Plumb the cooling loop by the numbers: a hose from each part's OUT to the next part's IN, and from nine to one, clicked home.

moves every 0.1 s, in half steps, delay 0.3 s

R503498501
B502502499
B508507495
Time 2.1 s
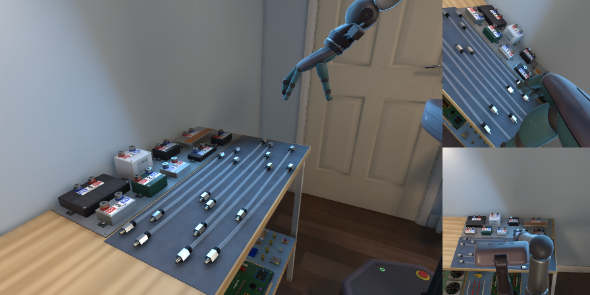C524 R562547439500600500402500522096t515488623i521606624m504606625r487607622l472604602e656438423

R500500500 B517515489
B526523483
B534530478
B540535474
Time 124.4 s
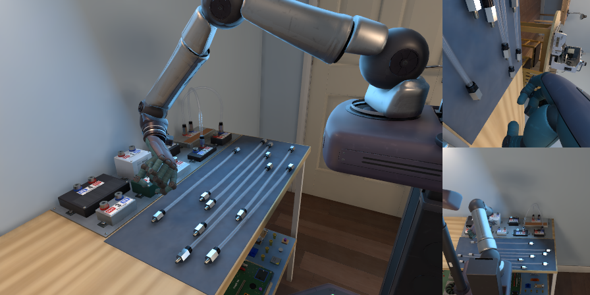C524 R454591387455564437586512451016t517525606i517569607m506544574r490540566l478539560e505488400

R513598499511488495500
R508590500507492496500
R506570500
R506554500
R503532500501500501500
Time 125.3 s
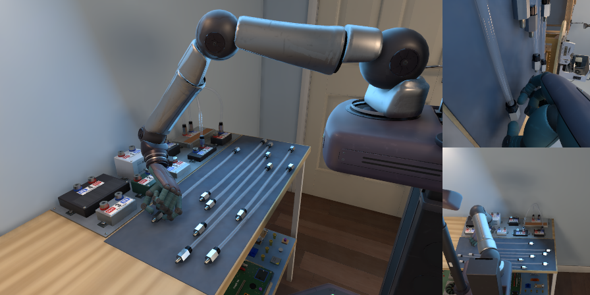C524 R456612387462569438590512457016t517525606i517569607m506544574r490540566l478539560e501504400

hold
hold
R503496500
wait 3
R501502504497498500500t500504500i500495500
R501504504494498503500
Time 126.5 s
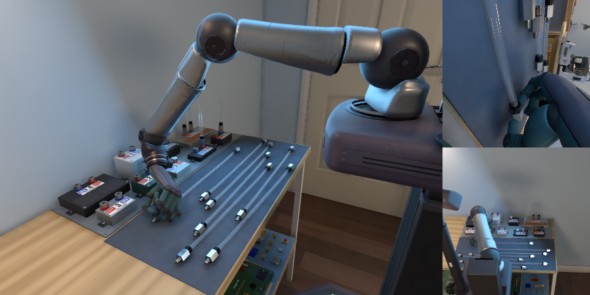C524 R456613387462568437590512458011t517528606i518565608m506544574r490540566l478539560e501505401

Rt500499500i500499500
Rt501509496i502491495m500500498r500500498l501500498
Rt502517492i504484490m500500497r500500497
Rt501513494i502488493m500500497l501500497
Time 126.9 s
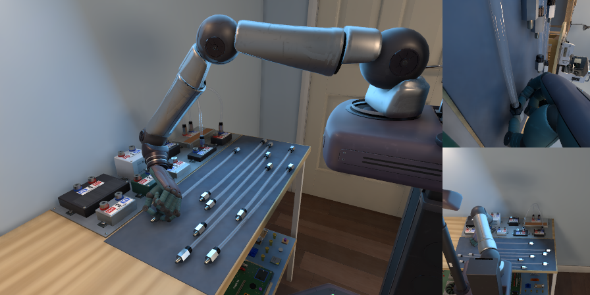C524 R456613387461567437590512458008t517530606i518562608m506544574r490540566l478539560e501506402

R503490500i502488494m500500497r500500497l501500497
R503478500m500500497r500500497
R503462500m500500497r500500497l500500498
R503452500m500500497r500500497l500500498
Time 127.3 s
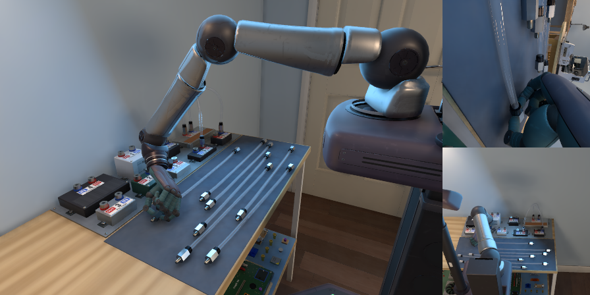C524 R456613387461567437590512458006t518531607i518560607m506544571r490540564l479539557e501506402

R503462500
Rm500500497r500501497l500501498
hold
Rm500500497r500501498l500501498
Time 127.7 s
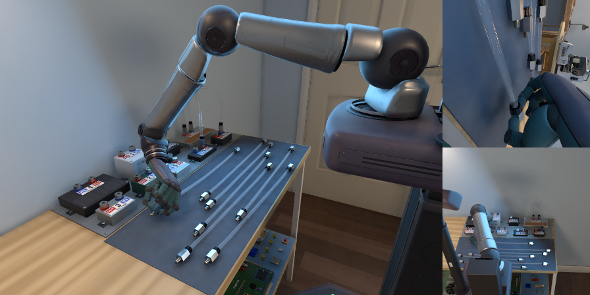C524 R456607387461567437590512458006t518531607i518561607m507544568r490540560l479539554e501502401

hold
R502492496m500501498r499501499l500501499
R498466480e501478480
R493438457
R489426436505494506500r500501499l500501499
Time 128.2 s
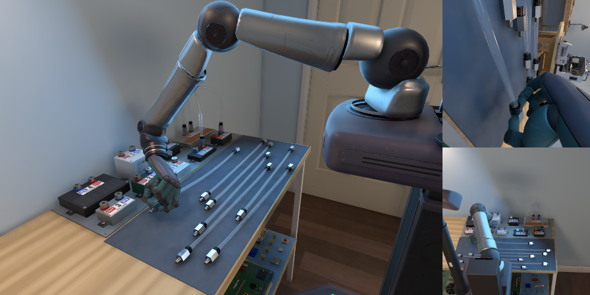C524 R456606387461567437590512458006t518531607i518561608m507544564r490541557l479541552e502500401

R487430425512488510500
R488444426522482518500
R488456435528480524500
R491464440532478525500
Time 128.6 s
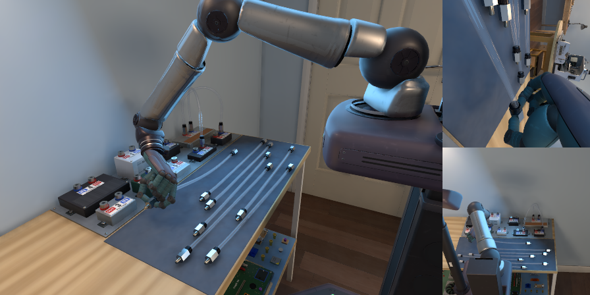C524 R454598382461567437590513458006t518531607i518561608m507545563r490542557l478542551e503493396

R491466443533476527500
R491466443533478527500
R489468444536478527500
R490468446536480527500i502488494r500501500
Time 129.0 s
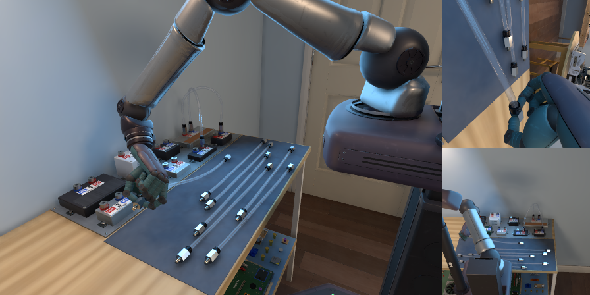C524 R452590370460571442591529472006t518531607i518561608m507545563r490543556l478542551e506481383

R489466444537482528500
R489466444539484527500
R488464443539486527500t500513492i503487493e553476407
R488462446540486525500t500513493
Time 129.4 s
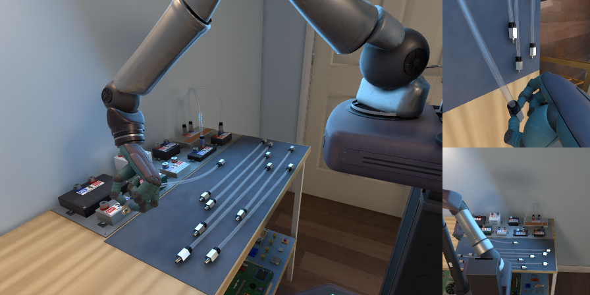C524 R450585361455575452588547492006t518532607i518561608m507545563r490543556l478542551e513473370

R486458447540488525500t500512493i502488494
R483452453542490524500t500511494
R479446463542492524500
R478442485543492523500
